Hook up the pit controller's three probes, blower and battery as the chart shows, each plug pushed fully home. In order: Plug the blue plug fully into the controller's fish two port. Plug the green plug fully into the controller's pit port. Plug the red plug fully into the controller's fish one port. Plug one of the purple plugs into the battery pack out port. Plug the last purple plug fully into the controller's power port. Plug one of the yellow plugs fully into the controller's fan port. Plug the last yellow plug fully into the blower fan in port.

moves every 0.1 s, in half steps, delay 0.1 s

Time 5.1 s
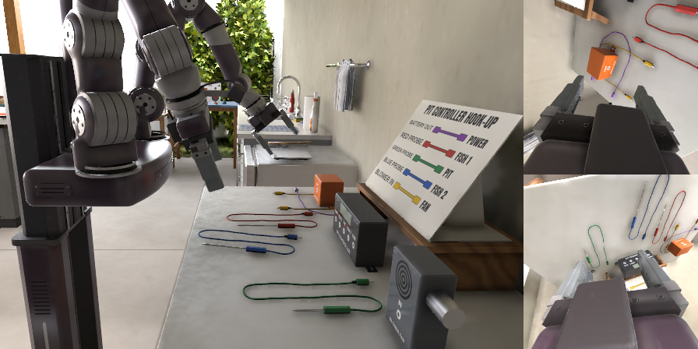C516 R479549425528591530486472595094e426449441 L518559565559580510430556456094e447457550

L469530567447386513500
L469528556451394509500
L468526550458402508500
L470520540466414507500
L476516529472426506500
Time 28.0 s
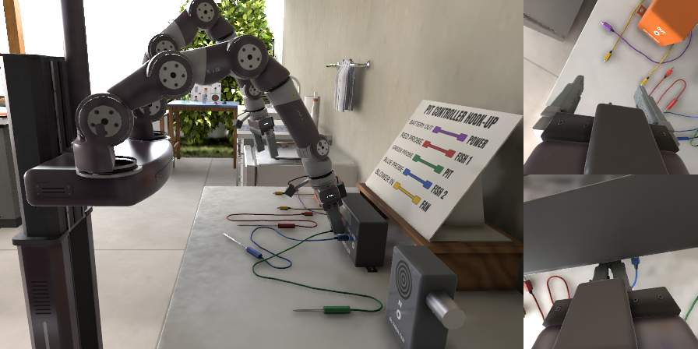C516 R552602484534594502507500400013e489494469 L507571584527595514546500411094e452461558

R493496499500500500517
hold
hold
hold
hold
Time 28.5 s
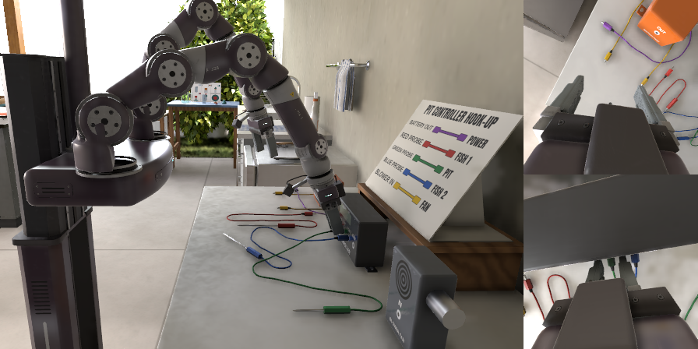C516 R551602485534594502507500400030e489494469 L506571584527595514546500411094e452461558

hold
hold
hold
R490478498
R481458502
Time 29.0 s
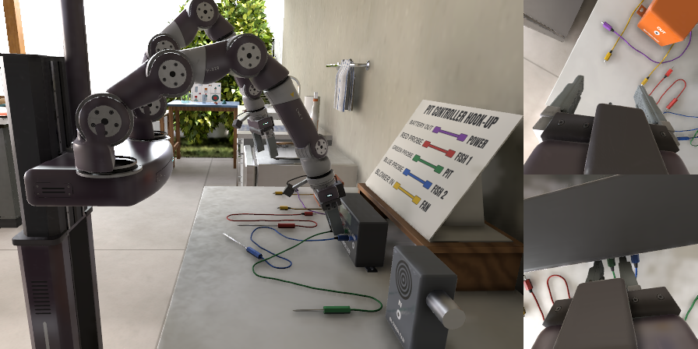C516 R551600484534594502507500400030e488492469 L507571584527595514546500411094e452461558

R471444518
R466440540
R469458571
R473484596500502500500
R478502607
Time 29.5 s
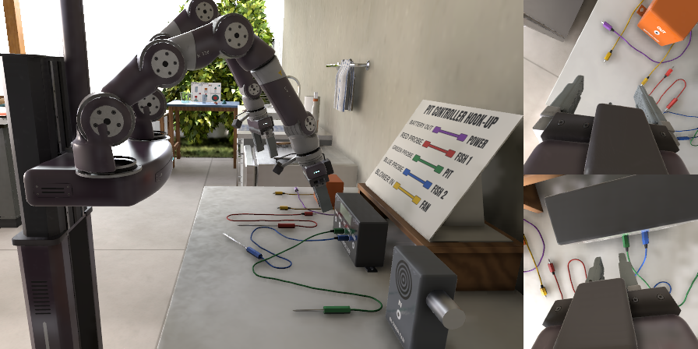C516 R543589499535594502506500400030e480484476 L506571584527595514546500411094e452461558

R481510608
R481518603502500499500
R481522599
R482522590
R484522580
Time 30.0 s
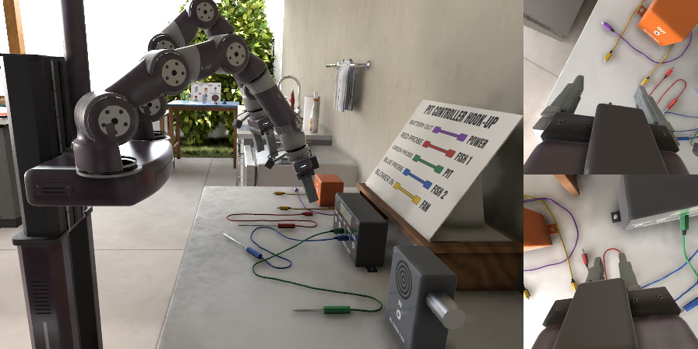C516 R538594526535594501505499400030e477495492 L507571584527595514546500411094e452461558

R488520565501500497500
R491516552
R491512537
R494506525
R497502512
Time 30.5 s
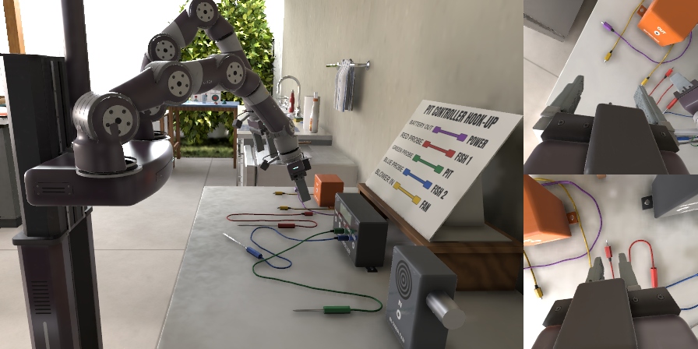C516 R536599540536593501505499400030e475504500 L507571585527595514546500411094e452461558

hold
hold
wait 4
R498496496
hold
hold
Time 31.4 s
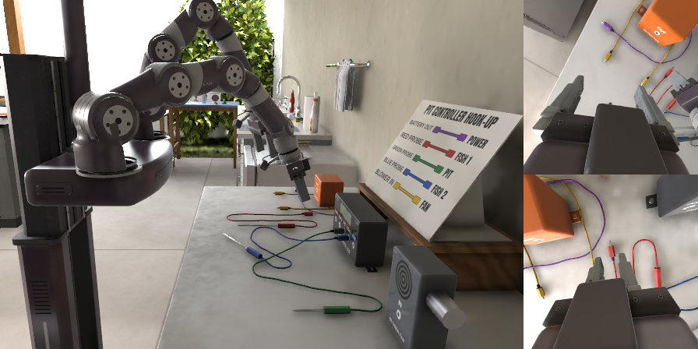C516 R536599540536593502505500400030e475504500 L507571584527595514546500411094e452461558

hold
R503514497
R507530497
R509536496
R507532497
R504528498
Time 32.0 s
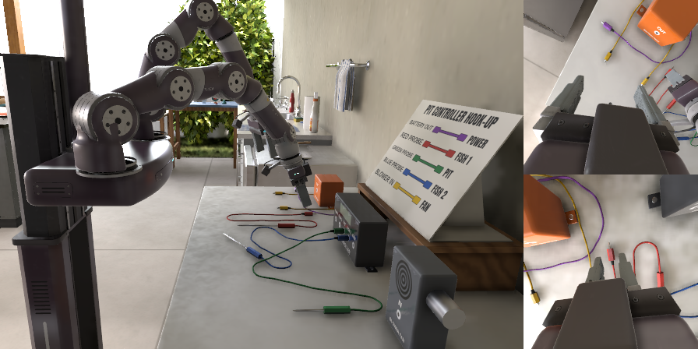C516 R538605540536593501505499400030e477511500 L507571584527595514546500411094e452461558

R502522499
R501520497
R502516499
R501510497
hold
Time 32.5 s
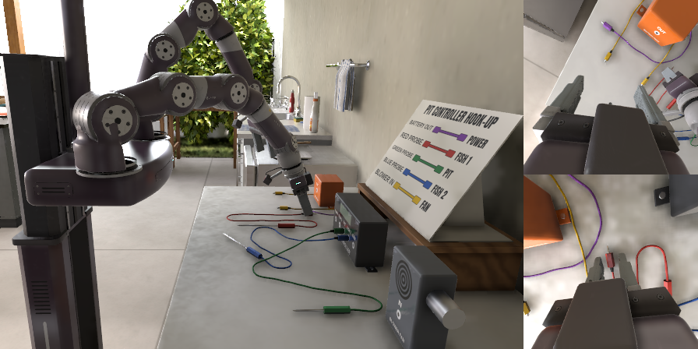C516 R539611540536593501505499400030e478516501 L507571584527595514546500411094e452461558

hold
R497496499
hold
R497498499500500500470
hold
hold
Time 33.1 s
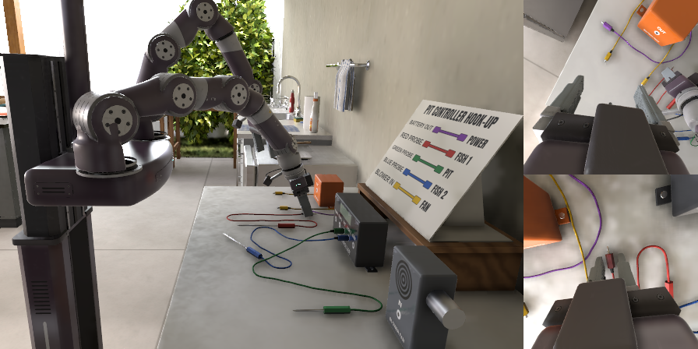C516 R539611540536593501505500400013e478516501 L507571584527595514546500411094e452461558

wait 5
R498478496
R499458494
R498444481
R499438463
R500448438501498502500
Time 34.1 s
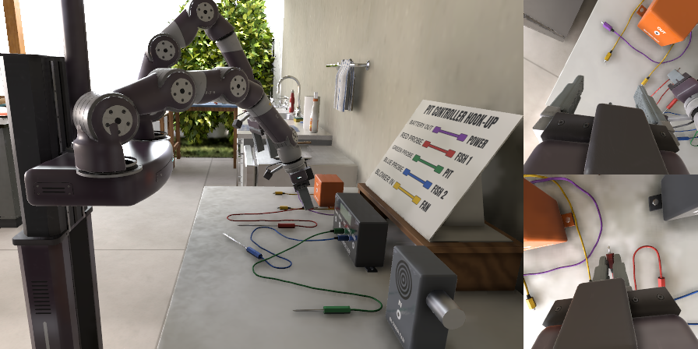C516 R539602538536593502505500400013e477505498 L507571585527595514546500411094e452461558

R503462420
R502476418499500503500
R501482425
R500488436499500503500
R500490447
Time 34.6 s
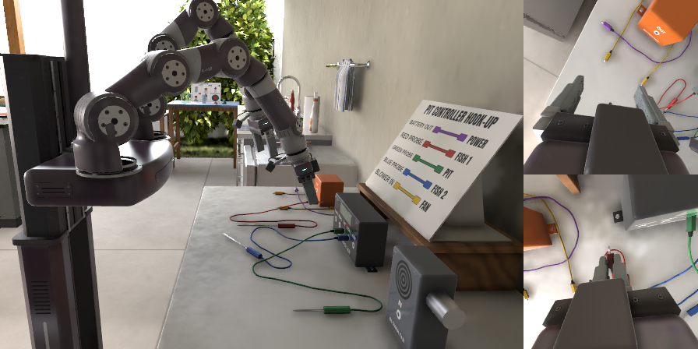C516 R540594519535594503506501400013e478492487 L507571584527595514546500411094e452461558

R500490461498500501500
R498494472
R498496486
hold
R499498498
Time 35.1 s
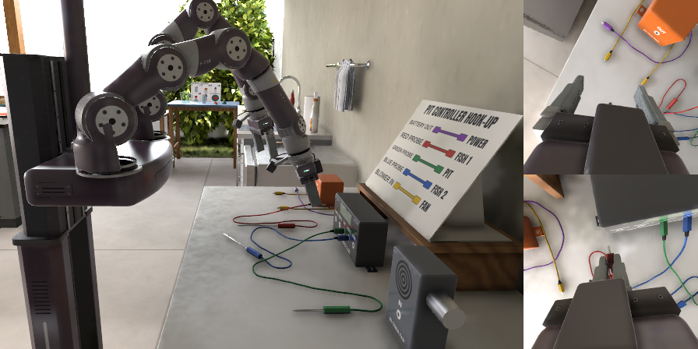C516 R540593511534594502507500400013e479489484 L507571584527595514546500411094e452461558

hold
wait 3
R501506484
R507514466
R510518456
R511520451
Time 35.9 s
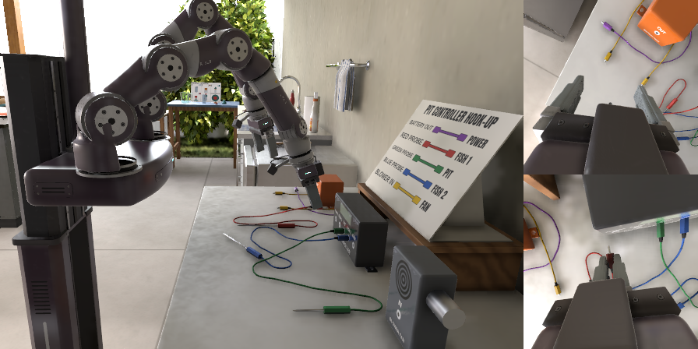C516 R542595507534594502507500400013e481491481 L507571585527595514546500411094e452461558

R511522451
R510520456
R509516463
R509510472
R510506482
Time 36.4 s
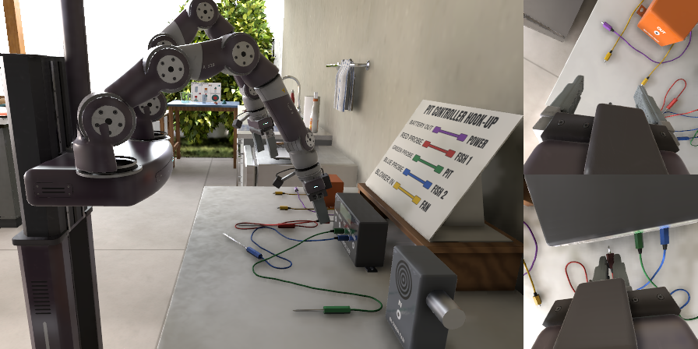C516 R545601496534594502507500400013e485493476 L507571584527595514546500411094e452461558

R512502492
R512498497
R513498499
R513498500
R515496500
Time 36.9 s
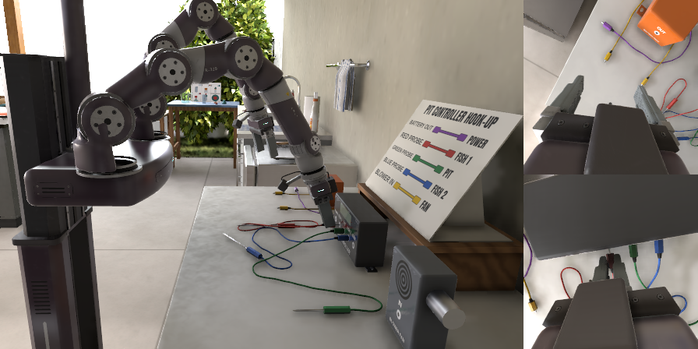C516 R548602495533594502507500400013e487495475 L506571584527595514546500411094e452461558

hold
hold
hold
hold
R510496498
R517496499
